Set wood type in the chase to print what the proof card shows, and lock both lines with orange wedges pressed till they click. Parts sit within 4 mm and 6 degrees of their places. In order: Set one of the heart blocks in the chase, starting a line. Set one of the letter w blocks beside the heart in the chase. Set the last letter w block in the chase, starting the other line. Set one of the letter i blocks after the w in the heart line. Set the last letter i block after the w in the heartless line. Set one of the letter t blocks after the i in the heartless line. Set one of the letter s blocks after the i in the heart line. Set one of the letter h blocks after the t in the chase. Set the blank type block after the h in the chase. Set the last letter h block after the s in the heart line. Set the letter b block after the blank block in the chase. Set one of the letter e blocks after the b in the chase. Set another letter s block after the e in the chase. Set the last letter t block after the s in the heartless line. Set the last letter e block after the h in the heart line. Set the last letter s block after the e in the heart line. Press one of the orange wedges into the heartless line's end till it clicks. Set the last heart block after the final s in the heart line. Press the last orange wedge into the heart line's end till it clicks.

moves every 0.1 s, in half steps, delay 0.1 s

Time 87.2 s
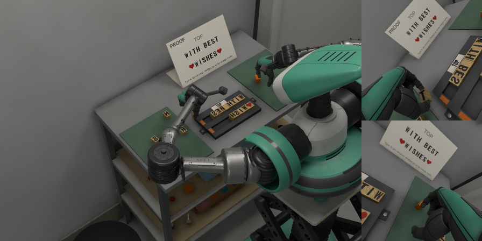C550 R575861603500600500448500586029t515516624i515577625m506544574r490540566l478539560e677811583 L502860559500600500533500406013t515473624i515435625m506455563r490458556l478458551e476801459

R593512563500506500500 L555512508502454500500
R565512544 L540512507500466500500e508496555
R535510524 L522510505500480500500
R515506510 L508504503
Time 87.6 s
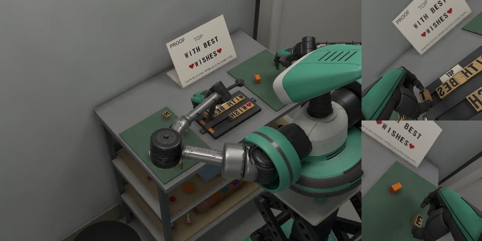C550 R592864614500600500451500587029t515516624i515577625m506544574r490540566l478539560e688809574 L512863560500600500559500419013t515473624i515435625m506455563r490458556l478458551e477801470

hold
hold
hold
R500508500t500503500i500497500 L504510500
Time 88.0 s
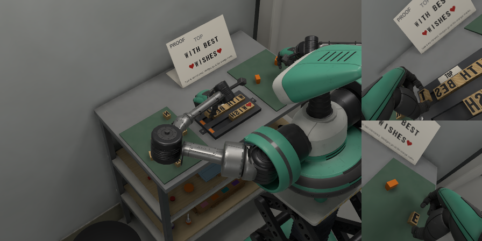C550 R593864615500600500451500587029t515516624i515577625m506544574r490540566l478539560e689809574 L513863560500600500560500420013t515473624i515435625m506455563r490458556l478458551e477801471

R500518502t500505500i500495500 L504520500
R500526502500502500500t500505500i500495500 L504526500
R500526500t500504500i500495500 L500520500
R502520498t500504500i500495500 L500520500
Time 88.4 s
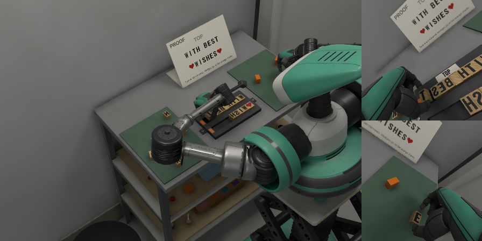C550 R593869615500600500452500587021t515522624i515571625m506544574r490540566l478539560e688809574 L514868560500600500560500420013t515473624i515435625m506455563r490458556l478458551e477803472

R502510500t500504500i500495500 L502516500
R500502500t500504500i500495500 L506512503
Rt500504500i500495500 L506508505
R500500500t500504500i500495500 L506504505
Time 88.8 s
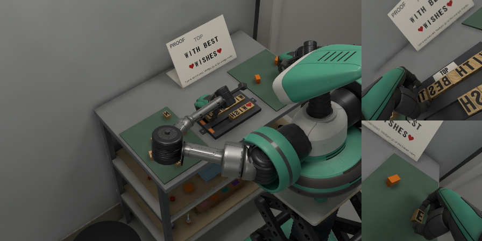C550 R593870615500600500452500588014t515526625i515567626m506544574r490540566l478539560e688810574 L514870561500600500560500420013t515473624i515435625m506455563r490458556l478458551e478805473

R500500500t500502499i500498499 L506500503
Rt501507498i501493498m500500499r500500498l501501498
Rt501513496i502488496m500500497r500500497
Rt501514496i502486496l501500497
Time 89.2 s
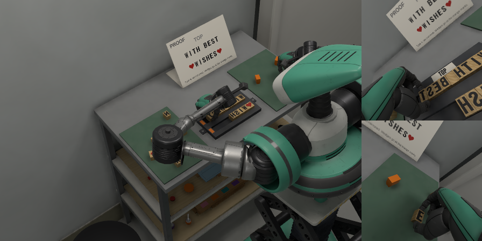C550 R593870615500600500452500588013t515527624i515565625m506544573r490541565l479540558e688810574 L515870562500600500560500420013t515473624i515435625m506455563r490458556l478458551e478805474

Rm500500497r500500497l501500497
Rt501513497m500500497r500500497
Rm500500497r500500497l500500498
Rm500500497r500500497l500500498
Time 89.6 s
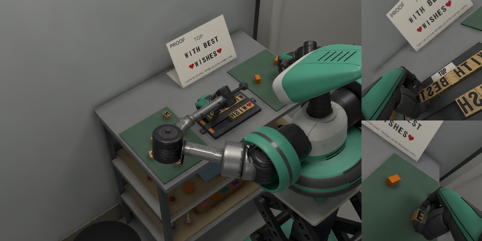C550 R593870615500600500452500588012t515527624i515565625m506544569r490540561l479539555e688810574 L515870562500600500560500420013t515473624i515435625m506455563r490458556l478458551e478805474

hold
Rm500500497r500501497l500501498
hold
Rm500500497r500501498l500501498
hold
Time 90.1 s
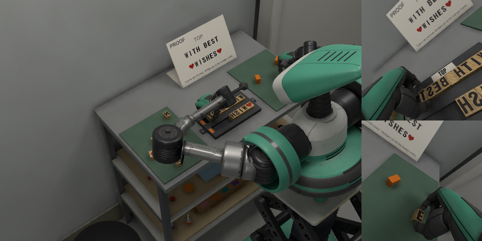C550 R593870615500600500452500588012t515527624i515565625m506544564r490541558l478541552e688810574 L515870562500600500560500420013t515473624i515435625m506455563r490458556l478458551e478805474

hold
R500490500m500501499r500501499l500501499 L502500498t500493498i501507498
R500480500 Lt499500500i500501500
R500464500 Lt500501500i500499500
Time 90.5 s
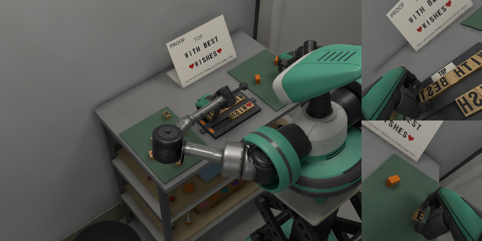C550 R593869615500600500452500587013t515527624i515565625m506545563r490542556l478542551e688809574 L515870561500600500560500420014t515473624i515434625m506455563r490458556l478458551e478805474

R500456498500498500500 Lt500502500i500499500
R491462489500484500500 L500498500t500502500i500499500
R478476479500466500500 L500492500t500503500i500498500
R458486463500438500500 L500476500t500508500i500491500m500501504r500500503l500501503
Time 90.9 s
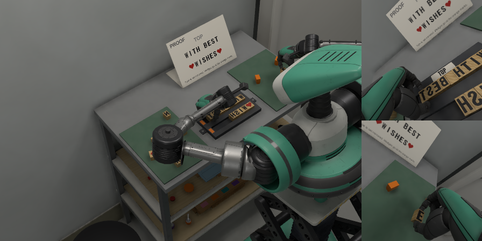C550 R591862613500600500442500582013t515527624i515565625m506545563r490542556l478542551e689808573 L515870561500600500560500420017t515476624i515432626m506455563r490458556l478458551e478805474

R443488449500418500500 L496462498t500508500i500491500m500502507r500501504
R436490440500406500500 L483464492500498500500m500502507r500503504l501502506e496478481
R436492440498402500500 L462472482m500500506r500501505l500500503
R434494440498402502500e453506539 L430480464500496500500m500500505r500501504l500500503
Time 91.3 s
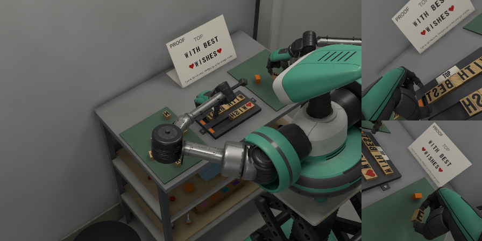C550 R579860603501600500406501534013t515527624i515565625m506545563r490542556l478542551e685810577 L512864560500600500561500420028t515483624i515423626m506457571r490460561l478460556e477801470

R432494440498402502500 L403482451500494500500r500500504l500500502
R433494438500402502500 L388486443500492500500
R435498438500402502500 L384492440500492500500r500500502
R436500440500402502500 L384498440500492500500l501500501e507508402
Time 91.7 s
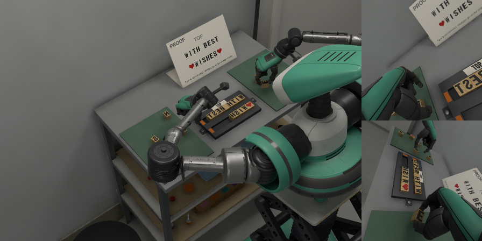C550 R566859590500600500405500467013t515527624i515565625m506545563r490542556l478542551e670812587 L491861549500600501564501423029t515484624i515423626m506457574r490460565l478460558e476803450

R436500440498402500500 L386504443500492500500e512506413
R434502440498402500500 L390508445500492500500
R434502440500402500500e364514525 L396514446500492500500l500501501
R434502440500402502500e358508512 L420516457500494500500
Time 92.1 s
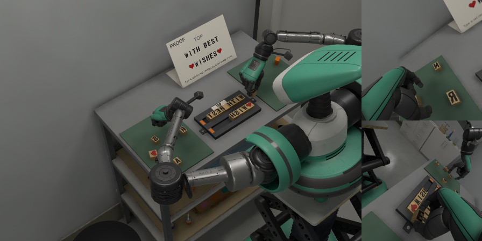C550 R553860578500600500447500415013t515527624i515565625m506545563r490542556l478542551e645816594 L468863538500600500568500427029t515484624i515423626m506457574r490460566l479460559e478805434

R434502440500404502500e353504499 L449516472500496500500
R436508440500404500500e349504483 L477512487
R436508440502404500500e349500466
R436508440502404500500e355496451
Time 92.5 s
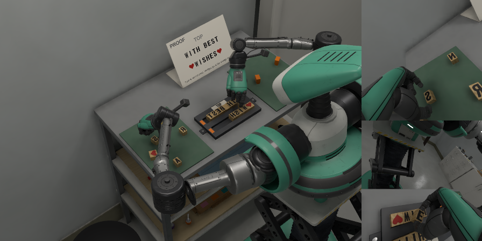C550 R540860567500600500512500401013t515527624i515565625m506545563r490542556l478542551e616816591 L461865535500600500570500428029t515484624i515423626m506457574r490460566l479461560e479805431

R442510443500410500500e368492442
R455510457500430500500e401484448
R469510472502454502500e438478463
R485506486502478502500e470484482
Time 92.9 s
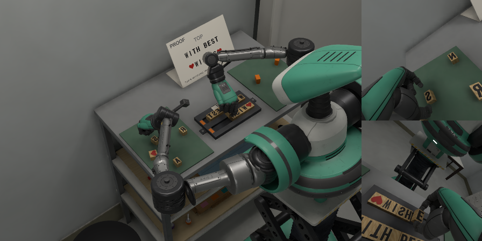C550 R530863558500600500558500419013t515527624i515565625m506545563r490542556l478542551e595814581 L461865535500600500570500428029t515484624i515423626m506457574r490460566l479461560e479805431

Re491492495
R502500500500500500500
hold
hold
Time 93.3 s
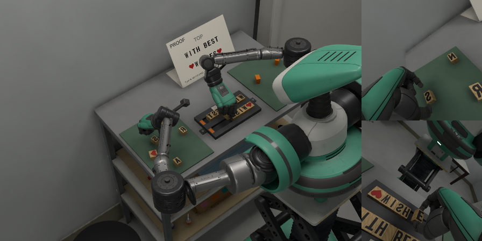C550 R530863557500600500561500421013t515527624i515565625m506545563r490542556l478542551e593813581 L462865535500600500570500428029t515484624i515423626m506457574r490460566l479461560e479805431

R502510496 L500508500t500495500i500506500
R504520496 L500518502
R504526498 L500524502t500495500i500506500
R502522500 L500524502t500496500i500506500
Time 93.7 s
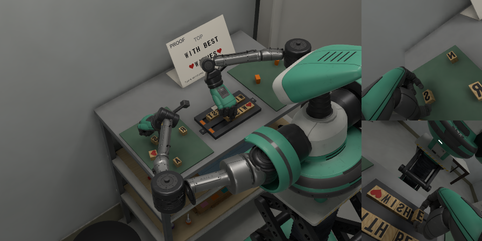C550 R531866557500600500561500421013t515527624i515565625m506545563r490542556l478542551e594815581 L461868535500600500569500428021t515479624i515429626m506457574r490460566l479461560e479806431

R500518500 L500518500500498500500t500496500i500506500
R502516500 L500512500t500496500i500506500
R504512502 Lt500496500i500507500
R507506505 Lt500496500i501507500
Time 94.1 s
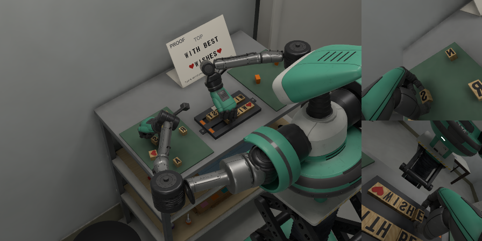C550 R531870557500600500561500421013t515527624i515565625m506545563r490542556l478542551e594816581 L461871535500600500570500429015t515475624i515435626m507457574r490460566l479461560e479807432

R507502505 Lt501496499i501506498
R506500503 Lt501490497i502511496m500500497r500500497l500499498
Lt501485496i502514495l501500497
Lm500500497r500500497l501499497
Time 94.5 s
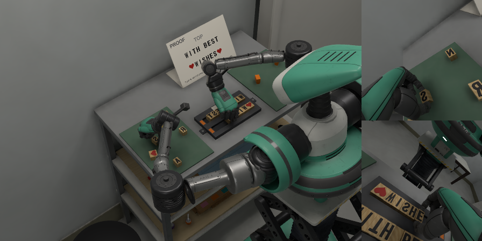C550 R532870558500600500561500421013t515527624i515565625m506545563r490542556l478542551e595817581 L461871535500600500570500429013t515475624i515437625m507457572r490460564l479461558e479807432

Lt501485497i502514496m500500497r500500497l501499498
Lm500500497r500500497l500500498
Lm500500497r500500497l500500498
Rt501507499i501493499 L502494500
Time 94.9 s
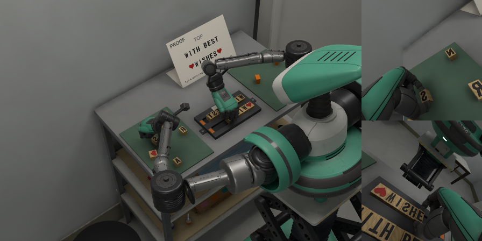C550 R532870558500600500561500421013t515527624i515565625m506545563r490542556l478542551e595817581 L461871535500600500570500429013t515474624i515437626m507457568r490460560l479460555e479807432

R500500500t500499500i500499500 L502486500m500500497r500499497l500499498
Ri500501500 L500472500
R500502500t500499500i500502500 L500458500m500500497l500499498
R500500500t500499500i500503500 L506456501r500499498l500499498
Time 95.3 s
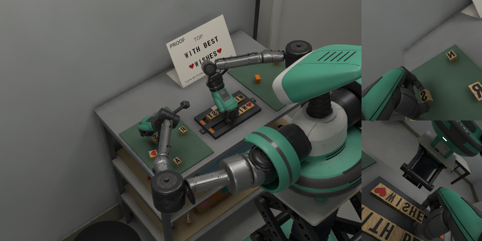C550 R532870558500600500561500421016t515525624i515566625m506545563r490542556l478542551e595817581 L461866535500600500570500429013t515474624i515437626m507457565r490459558l478459553e479806431

R502498500t500498500i500503500 L518468504500502500500
R502486500t500491500i500510500m500499504r500499504l500499503 L535482510m500499499r499499499
R500468500i500509500m500499506 L556488517500504500500
R507462509500502500500m500500506r500497504l501498506e509478509 L572488522500504500500
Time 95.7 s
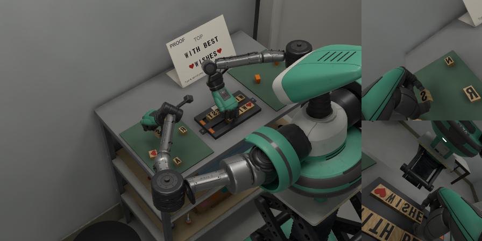C550 R532867558500600500561500421026t515518624i515575625m506544566r490541559l478541553e595816582 L468861537500600501569500428013t515474624i515437626m507456563r490458556l478458551e479805433

R521472527500510500500t500498500m500500506r500499505l500499503e526482519 L578490523498504500500m500499499r500498499e492488531
R541480559500522500500m500500505l500500503e556488535 L576494523498504500500e492486535
R562484592500534500500m500499504r500501503l500500502e586494544 L576494523500506500500
R579486616500542500500r500500502e601496548 L578498523
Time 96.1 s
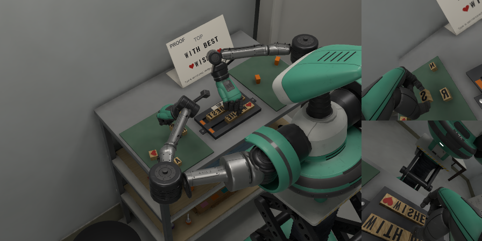C550 R539862568500600500550501413029t515516624i515577625m506544573r490540564l478540558e606813588 L483860541500600500567500426014t515474624i515437626m507455563r490457555l478458551e477803439

R585488623500544500500e608494539 L578498523500504500500
R585492623498544500500r500500501l501500501e599496528 L576500521498504500500
R585492621500544498500e590494518 L576498521500506500500
R585496621500544498500e581496511 L576502521
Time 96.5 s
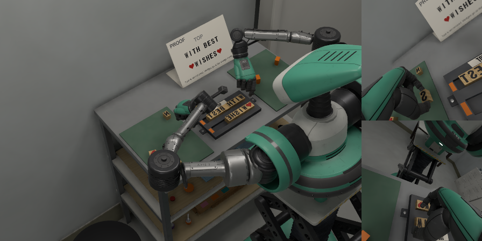C550 R556861593500600500521500402029t515516624i515577625m506543574r490540566l479540559e626812594 L499859546500600500565500424014t515474624i515437626m507455563r490457555l478458551e476801449

R585498621500544498500l500499501e570496506 L576502523500504498500
R583500622500544500500e558496503 L576502523500504498500
R585502621500544500500e544496501 L576506523500506500500
R583504620502544498500 L576510523
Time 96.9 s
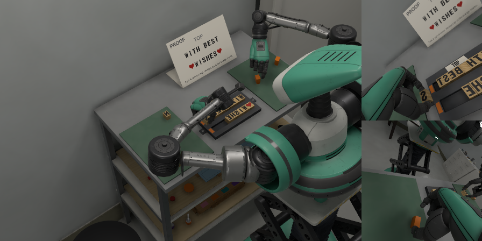C550 R573861617500600499490499401029t515516624i515577625m506543574r490540566l479539560e638811595 L514860550500600500562500422014t515474624i515437626m507455563r490457555l478458551e476800463

R581506616502542498500 L572510522500504500500
R567510598502536498500 L560512517
R548512570502526500500 L543512511500504500500
R526510539502514498500 L524508505
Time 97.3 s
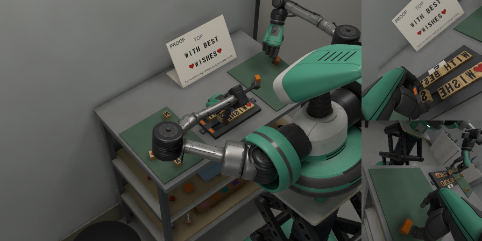C550 R587862637500600499465499406029t515516624i515577625m506543574r490540566l479539560e639812595 L526863554500600500560500420014t515474624i515437626m507455563r490457555l478458551e479801475

R510504515502506498500 L510504501
hold
R498498500
hold
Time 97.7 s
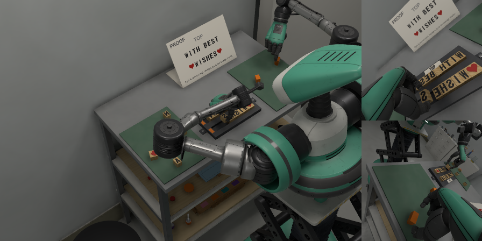C550 R588863639500600500462500407029t515516624i515577625m506543574r490540566l479539560e638812595 L528863554500600500560500420014t515474624i515437626m507455563r490457555l478458551e479801476

hold
R502508498t500503500i500498500 L498510502
R504518496t500505500i500495500 L496522504500498500500
R504526496t500505500 L496526504e501506506
R502524498t500504500i500495500 L500522502
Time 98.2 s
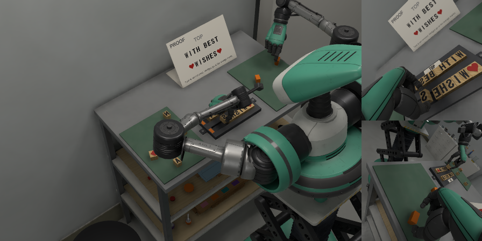C550 R589866639500600500462500407023t515520624i515573625m506543574r490540566l479539560e639813595 L527867554500600500560500420014t515474624i515437626m507455563r490457555l478458551e479803477

R502518500t500504500i500496500 L500516500
R500510500t500504500i500496500 L502516500
Rt500504500i500495500 L504514500
Rt500504500 L506510505
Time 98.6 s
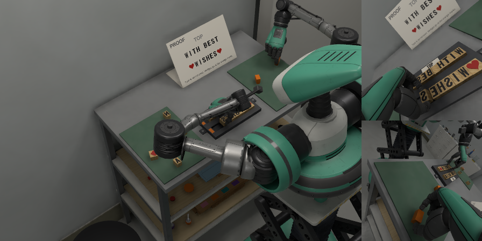C550 R589869639500600500462500407017t515524624i515569625m506543574r490540566l479539560e638814595 L527870555500600500561500420014t515475624i515437626m507455563r490457555l478458551e479804478

Rt500504500i500495500 L506504505
Rt500499500i500495500 L506500505
Rt500504499i500495499l500500499
Rt501511497i501491497m500500497r500500497l501501498 L502500500
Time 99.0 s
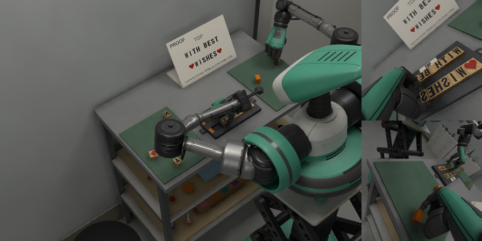C550 R589869639500600500462500407014t515525625i515565626m506543574r490540566l479539560e638814595 L528870556500600500560500420014t515475624i515437626m507455562r490457555l478458551e480804479

Rt502516496i502488496l501500497
Rt501515496m500500497r500500497l501500497 Lt502485496
Rt501515496i502487496m500500497r500500497
R500494500m500500497r500500497l500500498 Lt501492498i501507498
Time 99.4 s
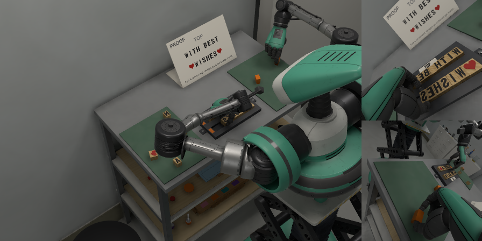C550 R589869639500600500462500407012t515527624i516565625m507543571r490540563l479539556e638814595 L528870555500600500561500420014t515475624i515437626m507455562r490457555l478458551e480804479

R500486500m500500497r500500497l500500498 Lt499500500i500501500
R500472500e502482502 L500502500t500501500i500499500
R500458500m500500497r500501497l500501498 Lt500501500i500498500
R491458491500506500500 L500500500t500501500i500497500
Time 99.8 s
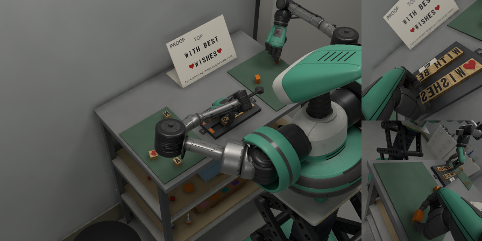C550 R589865639500600500462500407012t515527624i516565625m507543567r491540559l479539554e639812595 L528870556500600500560500420016t515477625i515436626m507455562r490457555l478458551e480804479

R477474475500518500500m500500497l500501498 L500498500t500502500i500496500
R451486450500536500500m500501498r499501499 L500486500t500508500i500488500m500501504r500502504l501502502
R425492421500558500500 L500468500t500508500i500486500m500502507l501503503
R405492398500574502500e578498487 L491460493500508500500t500504500i500491500m500502507r500502507l500502505
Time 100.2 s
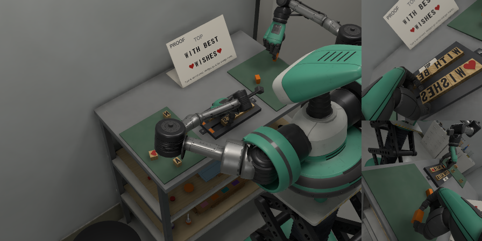C550 R582860633501600501447501415012t515527624i516565625m507544564r490541557l479540552e649811594 L528869556500600500561500420025t515482625i515428626m507456565r490458558l479460552e480803479

R398492390500580502500m500501499r500501499l500501499e566492485 L472468483500524500500i500498500m499500506
R400492394498576504500e544490489 L447478470500544500500m499500505
R405496402498570504500 L423486455500562500500r500500502l501500502e481490349
R414498412500564502500 L409486447500574498500m500500502r500500502e495496330
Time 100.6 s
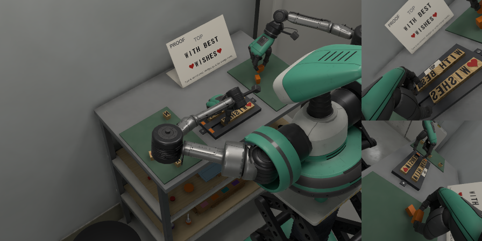C550 R563859612501600500412501453013t515527624i516565625m507545563r490542556l478541551e658810592 L521863552500600500543500410030t515484625i515423626m506457573r490459563l478461556e476801460

R423500419500560502500 L413488450500574498500r500500502l501500502
R428498425500554502500 L419490454502568498500r500500502l500500502
R432502430500552502500 L422496457500564500500
R431500432502552502500 L420498457500564500500
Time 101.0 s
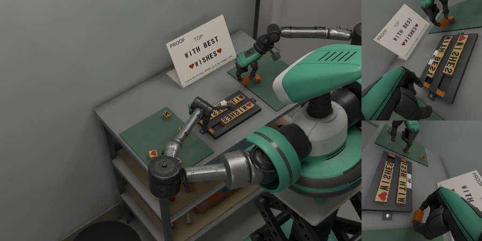C550 R548859596501600499400501491013t515527624i516565625m507545563r490542556l478541551e653807593 L504861542500600500495500400029t515484625i515423626m506457574r490459566l479461559e478803435

R432502430502552502500e436498511 L420498457500566500500
R430502427500552500500e418508511 L419500454500568500500
R421502418500560500500 L411500449500576500500
R412502411500568500500 L400504442500584500500
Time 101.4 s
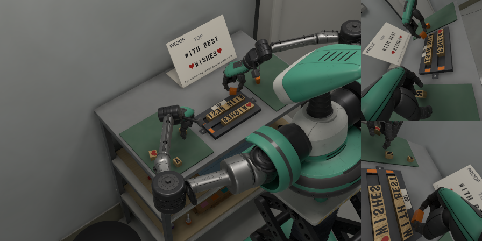C550 R534860582501600500404501527013t515527624i516565625m507545563r490542556l478541551e637807595 L488861533500600500452500412029t515484625i515423626m506457574r490459566l478461559e480805430

R404502404502572502500 L392506439500592500500e487494543
R403506402502572500500 L392512437500594500500e483492562
R419508416502562500500 L411512449498580500500
R445510439500544500500 L438516463498556500500
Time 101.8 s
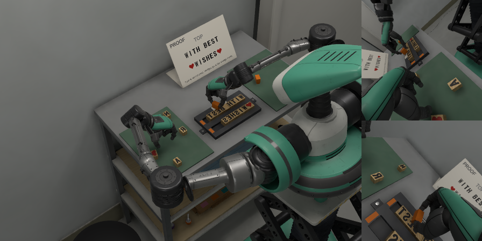C550 R513861561500600500430500572013t515527624i516565625m507545563r490542556l478541551e605808588 L465863520500600501408501461029t515484625i515423626m506457574r490459566l478461559e477805439

R471504469500524500500 L468510480496532502500
R491500487500510500500 L489506493496514502500
L500500500
hold
